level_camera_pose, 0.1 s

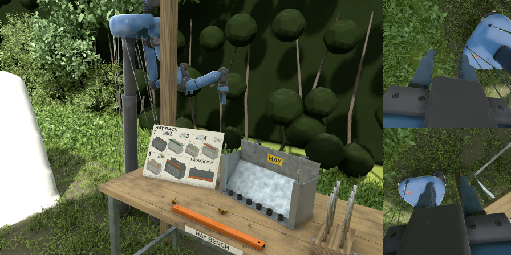R 247 371 2155, 5 100 0, 30 -1 -95, 43. L -12 355 2479, 23 97 -7, -82 15 -54, 43. Base. Camera 687, 1 26 97, 100 -3 0
R562593789505600500530499405043 L497589870523597493418515446043 B500500500

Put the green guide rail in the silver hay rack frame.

B535500469
